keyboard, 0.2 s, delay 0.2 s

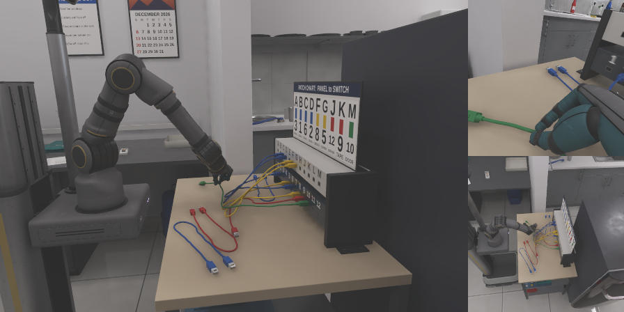R -67 349 1070, -34 82 46, 80 0 60, 0, tips 13 32 105, 13 47 106, 5 36 62. Base. Camera 394, -1 23 97, 100 3 0

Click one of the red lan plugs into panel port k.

> f1 index 0 0 -1
